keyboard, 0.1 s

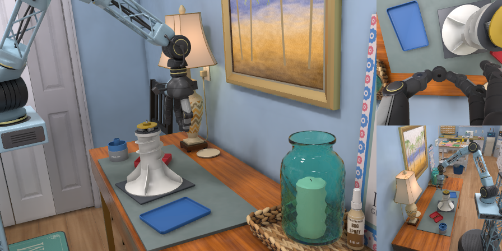R -50 374 1388, 0 100 0, -35 0 94, 26, tips 0 -26 175, 30 94 176, 0 24 178, -30 98 175. Camera 1414, -2 26 96, 100 8 0

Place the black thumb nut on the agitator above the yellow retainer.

> a10 r13 w6 q10 x14
